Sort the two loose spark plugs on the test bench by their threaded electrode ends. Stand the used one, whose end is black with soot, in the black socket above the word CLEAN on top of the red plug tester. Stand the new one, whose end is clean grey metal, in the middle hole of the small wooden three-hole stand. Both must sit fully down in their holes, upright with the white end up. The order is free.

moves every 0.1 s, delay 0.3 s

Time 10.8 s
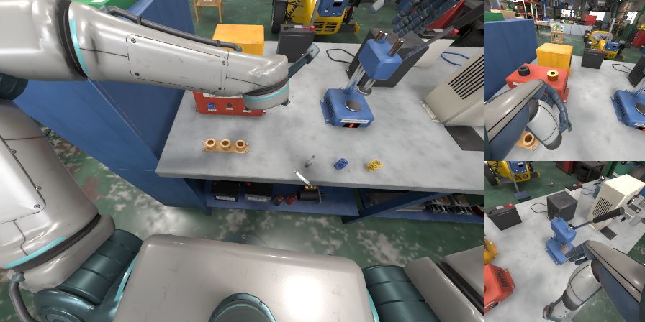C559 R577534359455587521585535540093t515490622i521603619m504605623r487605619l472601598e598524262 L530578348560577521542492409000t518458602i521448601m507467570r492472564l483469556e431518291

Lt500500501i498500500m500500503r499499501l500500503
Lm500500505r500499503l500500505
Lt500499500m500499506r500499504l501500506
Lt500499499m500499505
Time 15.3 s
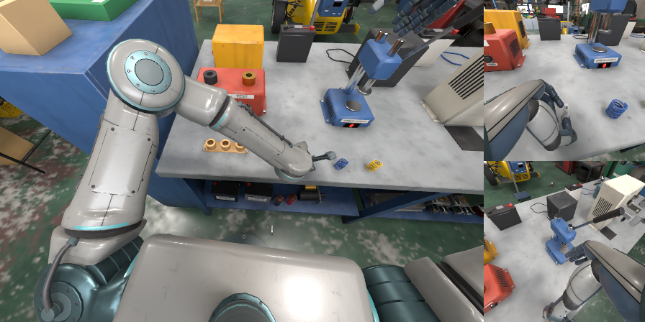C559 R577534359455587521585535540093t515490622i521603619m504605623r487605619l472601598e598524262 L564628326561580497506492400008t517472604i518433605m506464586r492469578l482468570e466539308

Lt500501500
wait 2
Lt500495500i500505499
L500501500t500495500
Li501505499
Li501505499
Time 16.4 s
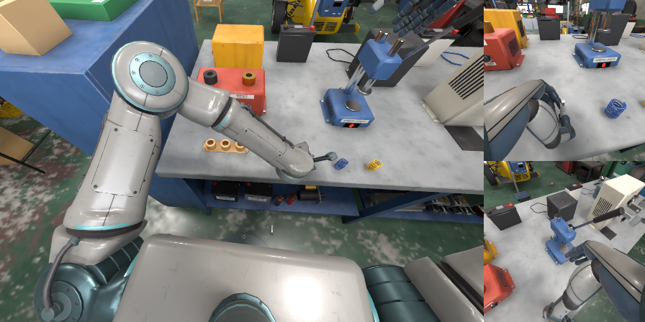C559 R577534359455587521585535540093t515490622i521603619m504605623r487605619l472601598e598524262 L565629325561579497506492400000t517467604i519440604m506464587r491469578l481468571e466540308

Lt501495498i501502498m500501498r500500497l501500498
Lt501492497i501504497m500502496r501501496l502501496
Li501505497r501501496
Lt500495498i501507496m500502496r500501496l502500496
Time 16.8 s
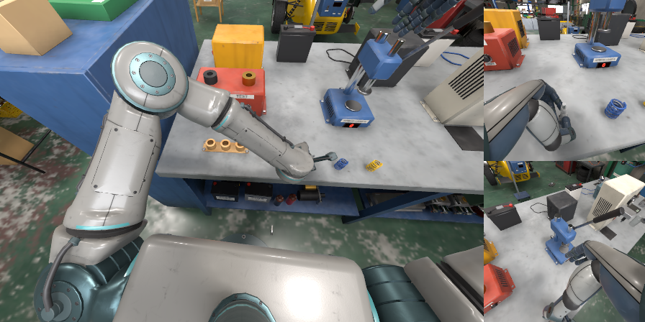C559 R577534359455587521585535540093t515490622i521603619m504605623r487605619l472601598e598524262 L565629325561579497506492400000t517468604i519443604m506464587r491469578l481468571e466540308

Lm500502496r500501496l502500496
Lm500502496r500501496
Lm500501496r500501496l501501496
Lm500501496r500501496l500501496
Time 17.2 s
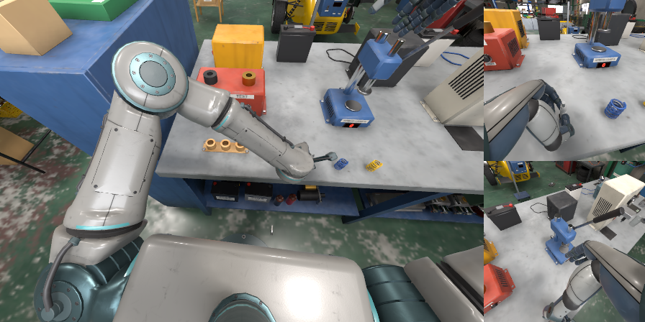C559 R577534359455587521585535540093t515490622i521603619m504605623r487605619l472601598e598524262 L565629325561579497506492400000t518465604i519443603m506466582r492470574l483469566e466540308

L500499500t500496497m500501496r500501496
L500493500m500501496r500501496l500500497
L499485501m500501496r500501496
L493477502
L485473503m500500497r500500497l501499499
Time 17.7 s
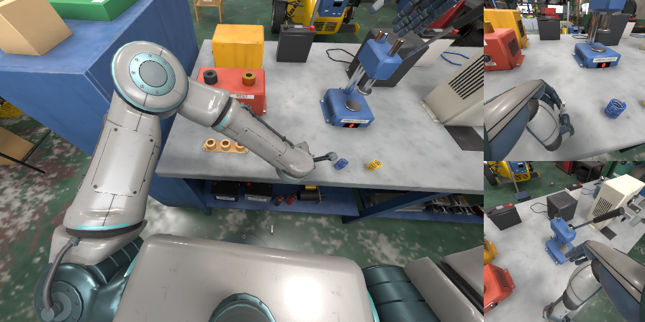C559 R577534359455587521585535540093t515490622i521603619m504605623r487605619l472601598e598524262 L565629325561579497506492400000t518464604i519442604m506468577r492471569l483470560e466539308

L473475507
L462481510500501500500
L455487512m500499498r500499498
L452491512499502500500
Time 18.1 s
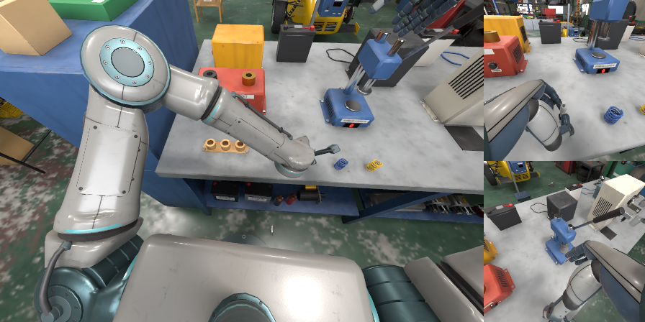C559 R577534359455587521585535540093t515490622i521603619m504605623r487605619l472601598e598524262 L561620326561579497506492400000t518464604i519442604m507469573r492472566l483469558e460534306

L451494512
L451495512500502500500e448502488
L452497512e450505485
L451498513500501500500e452505481
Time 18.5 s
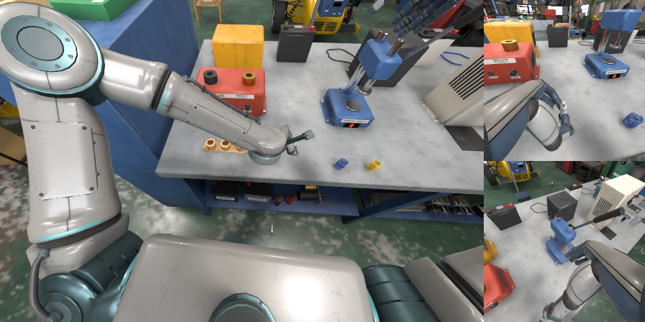C559 R577534359455587521585535540093t515490622i521603619m504605623r487605619l472601598e598524262 L543613331561579496504492400000t518464604i519442604m507468570r492472565l484469557e441529304

L451499513500502500500e456505477
L452500513e460506475
L451501513499502501500e464506472
L452501513e469504471
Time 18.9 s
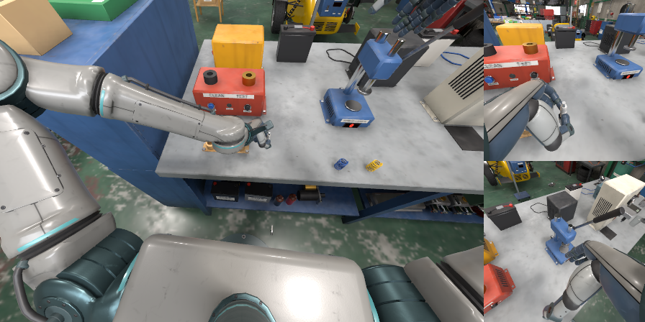C559 R577534359455587521585535540093t515490622i521603619m504605623r487605619l472601598e598524262 L522612337561579495502492400000t518464604i519442604m507468570r492471565l484469557e419531297

L455502512500501500500e477500473
L457503511500501500500e485496476
L462504510500501500500e494491480
L467504509e503485485
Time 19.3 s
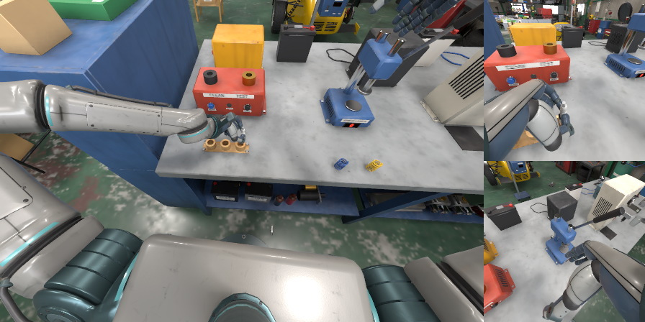C559 R577534359455587521585535540093t515490622i521603619m504605623r487605619l472601598e598524262 L501611343560580493499492400000t518464604i519442604m507468570r492471565l484469557e402533285

L473504507500501501500
L478503507e533465495
L483503506e541465500
L487502503e538472501
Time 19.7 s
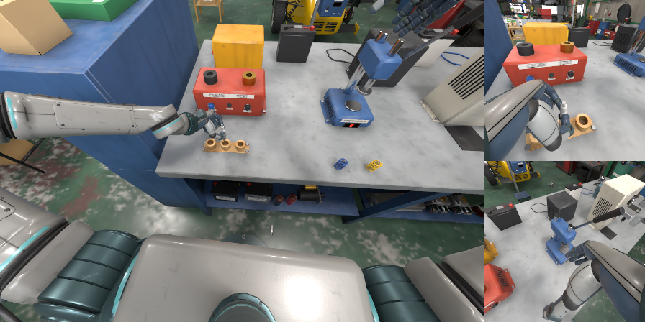C559 R577534359455587521585535540093t515490622i521603619m504605623r487605619l472601598e598524262 L484613347561579492498492400000t518464604i519442604m507468570r492471565l484469557e399530276

L493500502e523485501
Le508495501
L499500500500499500500e502499500
hold
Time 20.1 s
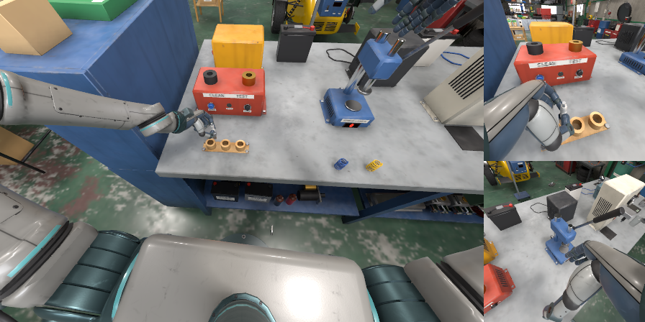C559 R577534359455587521585535540093t515490622i521603619m504605623r487605619l472601598e598524262 L476614350560580492497492400000t518464604i519442604m507468570r492471565l484469557e413517275

hold
L501500500
hold
hold
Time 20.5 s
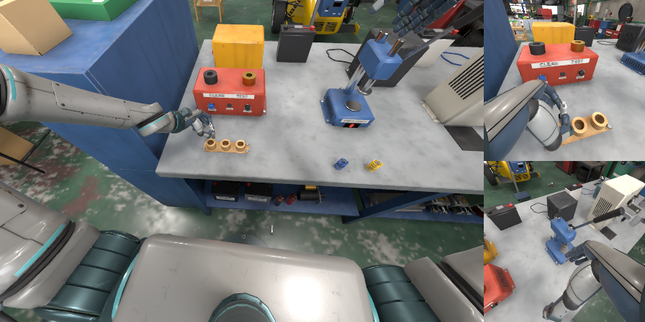C559 R577534359455587521585535540093t515490622i521603619m504605623r487605619l472601598e598524262 L475614350560580492498492400000t518464604i519442604m507468570r492471565l484469557e415515275

L508502499e501502504
L517505498e512498510
L522507497501500499500e529492514
L523508498e537491514
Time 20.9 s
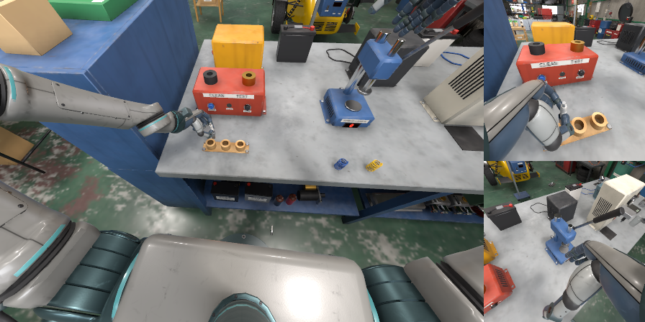C559 R577534359455587521585535540093t515490622i521603619m504605623r487605619l472601598e598524262 L475614350560580492498492400000t518464604i519442604m507468570r492471565l484469557e415515275

L516513499501500500500t499496496i501507496r499500498
L508516499501500500500
L502515500
L499511500
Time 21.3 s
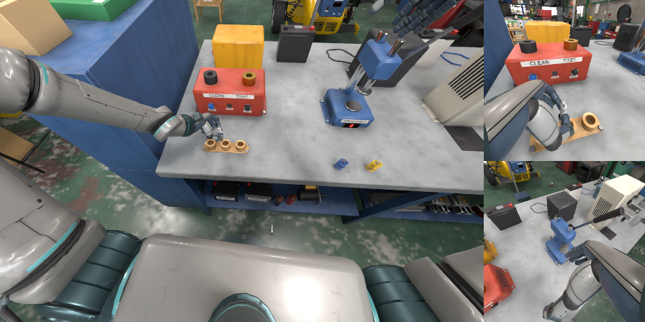C559 R577535359455587521585534540093t515490622i521603619m504605623r487605619l472601598e598524262 L484617349561579493498493400000t518464604i519442604m507468570r492471565l484469557e425513280

L499505500
hold
hold
L500500500
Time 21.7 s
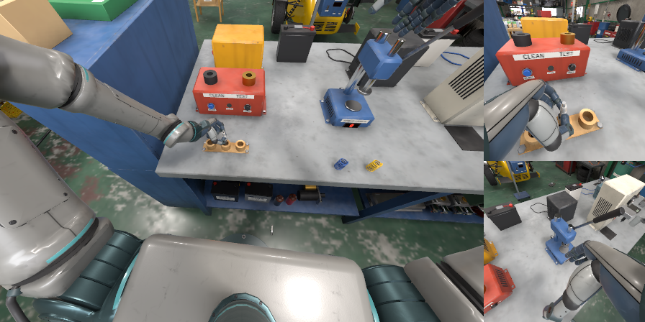C559 R577534359455587521585535540093t515490622i521603619m504605623r487605619l472601598e598524262 L486623348561579493497493400000t517464604i519442604m507468570r492472564l483469557e433514286

hold
L500503500
L501505500
L501505501
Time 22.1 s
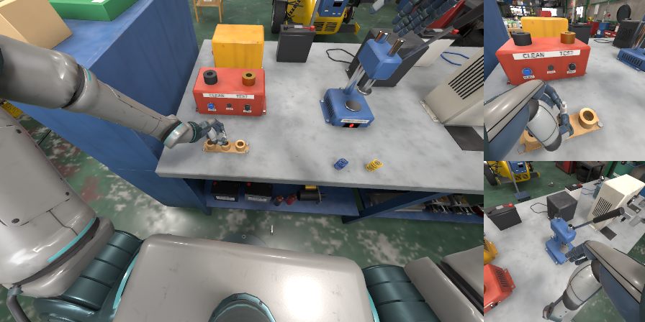C559 R577534359455587521585535540093t515490622i521603619m504605623r487605619l472601598e598524262 L486624348561579493497493400000t517464604i519442604m507468570r492472564l483468556e433514286

L500505501
L500506500
L500506500
L500499500
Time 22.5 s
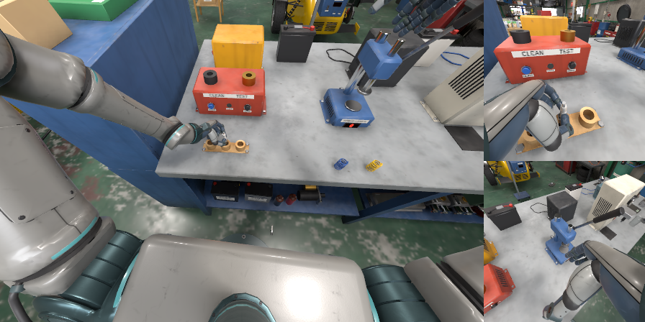C559 R577534359455587521585535540093t515490622i521603619m504605623r487605619l472601598e598524262 L486626349561579493497493400000t517464604i519442604m507468570r492472564l483468556e434515288

hold
hold
hold
hold
